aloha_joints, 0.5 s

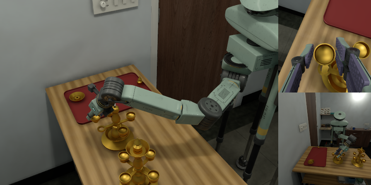R joints -43 96 67 63 71 87 39, 891 15 161, 24 -54 -81, -89 -45 3, 40. Torso joints 534. Base. Camera 977 888 915, -24 -76 -60, -95 32 -2
[-0.758, 1.667, 1.161, 1.092, 1.232, 1.526, 0.681, 0.34, 0.534, 0.000, 0.000, 0.000]

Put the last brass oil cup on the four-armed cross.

[-0.818, 1.641, 1.151, 1.123, 1.217, 1.551, 0.728, 0.23, 0.534, 0.000, 0.000, 0.000]
